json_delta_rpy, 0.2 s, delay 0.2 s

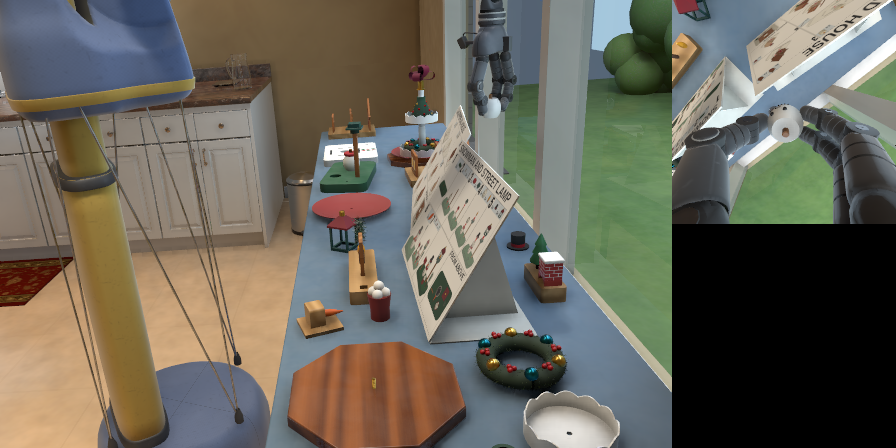R 729 -635 329, -1 0 -100, 97 26 0, 38, tips 0 -31 176, 15 29 178, -15 30 178. Base. Camera -253 -1685 570, 43 83 -35, 87 -48 -8

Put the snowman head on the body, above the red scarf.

{"arm": {"position": {"x": 1.6, "y": 47.9, "z": -0.6}, "rotation": {"roll": 0.0, "pitch": -0.4, "yaw": 0.7}, "grip": 0.15}}
